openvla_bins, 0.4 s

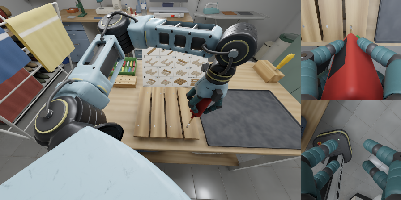R 462 296 279, 0 62 78, 56 65 -51, 36, tips 19 -26 131, 19 26 131, -19 26 131, -19 -26 131. L 178 24 399, 1 63 78, 100 3 -3, 15, tips 22 15 129, 19 -16 130, -19 -15 129, -19 18 130. Base. Head 44 52. Camera 554, 0 -62 -78

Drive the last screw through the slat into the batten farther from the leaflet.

128 128 128 128 128 128 82 128 128 128 128 128 128 128 128 128 128 128 128 128 130 131 128 128 128 1 128 128 128 128 128 128 128 128 128 128 128 128 128 128 128 128 128
